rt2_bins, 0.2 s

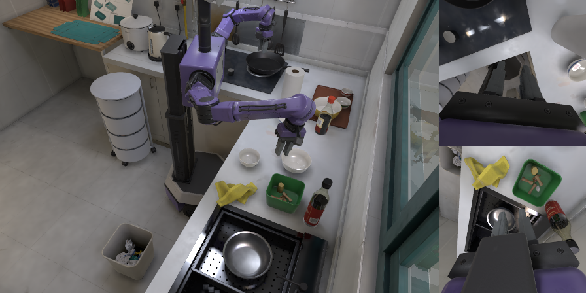R 466 -545 1099, -14 -5 -99, 92 35 -15, 23. L 330 311 1081, 0 0 -100, 71 -70 0, 30. Base. Camera 356 -1363 1899, -11 70 -70, 98 17 2

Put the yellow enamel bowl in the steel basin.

0 128 128 128 128 128 128 192 128 128 128 128 128 128 174 128 128 143
